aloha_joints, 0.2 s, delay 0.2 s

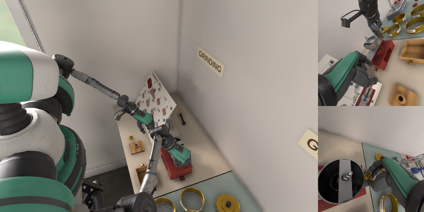R joints 45 -5 -68 67 2 -96 96, 480 62 119, -1 0 -100, 81 -59 -1, 10, tips 12 34 123, 23 63 125, 5 54 122, -10 43 56, -22 41 51. L joints 9 85 -45 115 91 -13 -28, 381 280 142, 14 -12 -98, -75 64 -18, 25, tips 15 -19 125, 15 -74 125, 6 -43 74, -10 -40 66, -21 -39 59. Torso joints 408. Base. Camera 220 -404 906, 24 73 -64, 94 -33 -2
[0.155, 1.484, -0.790, 2.000, 1.591, -0.233, -0.483, 0.26, 0.015, -0.019, 0.125, 0.015, -0.074, 0.125, 0.006, -0.043, 0.074, -0.010, -0.040, 0.066, -0.021, -0.039, 0.059, 0.780, -0.085, -1.193, 1.170, 0.042, -1.673, 1.675, 0.10, 0.012, 0.034, 0.123, 0.023, 0.063, 0.125, 0.005, 0.054, 0.122, -0.010, 0.043, 0.056, -0.022, 0.041, 0.051, 0.408, 0.000, 0.000, 0.000]

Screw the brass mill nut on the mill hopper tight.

[0.155, 1.482, -0.789, 1.996, 1.599, -0.235, -0.492, 0.27, 0.015, -0.019, 0.125, 0.015, -0.075, 0.125, 0.006, -0.043, 0.074, -0.010, -0.040, 0.066, -0.022, -0.039, 0.059, 0.786, -0.095, -1.190, 1.153, 0.042, -1.665, 1.675, 0.13, 0.011, 0.032, 0.123, 0.024, 0.064, 0.125, 0.005, 0.057, 0.123, -0.010, 0.043, 0.056, -0.021, 0.041, 0.051, 0.408, 0.000, 0.000, 0.000]
